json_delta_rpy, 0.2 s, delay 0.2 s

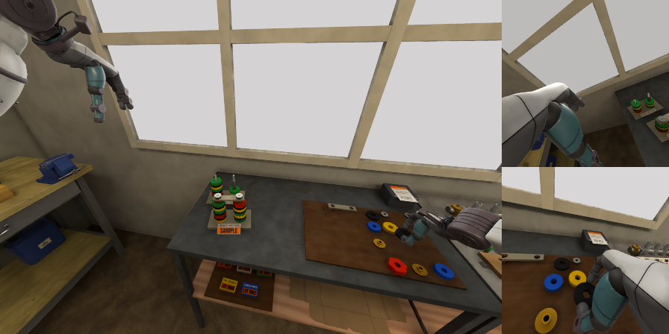R 706 -545 64, 16 25 -96, 84 -54 0, 30, tips 24 23 137, 25 92 136, 9 55 79. L 668 461 532, 0 0 -100, -99 -17 0, 119, tips 22 14 152, 30 -130 154, 6 -130 154. Base. Camera 171 9 663, 85 9 -52, 10 -99 0

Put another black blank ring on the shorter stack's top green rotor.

{"right": {"position": {"x": 14.2, "y": 44.8, "z": 8.0}, "rotation": {"roll": -0.1, "pitch": -0.2, "yaw": 3.2}, "grip": 0.12}}
